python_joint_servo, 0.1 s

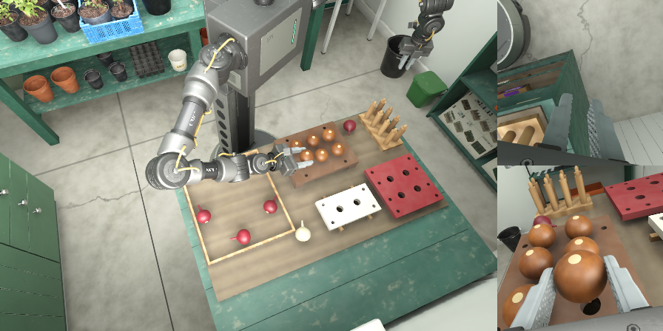R joints 77 69 -121 131 10 -2 -121, 428 -182 117, 42 84 -34, 89 -45 0, 50. L joints 124 53 -129 107 -73 16 84, 484 420 168, 0 0 -100, 83 56 0, 19. Torso joints 780. Base. Camera 645 -736 1068, -32 35 -88, 74 67 0
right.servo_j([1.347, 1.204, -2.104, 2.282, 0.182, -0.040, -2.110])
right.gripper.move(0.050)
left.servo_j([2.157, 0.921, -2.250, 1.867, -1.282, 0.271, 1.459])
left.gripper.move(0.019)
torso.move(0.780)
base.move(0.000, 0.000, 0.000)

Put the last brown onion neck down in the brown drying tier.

right.servo_j([1.306, 1.186, -2.108, 2.253, 0.205, -0.036, -2.143])
right.gripper.move(0.045)
base.move(0.000, 0.000, 0.001)
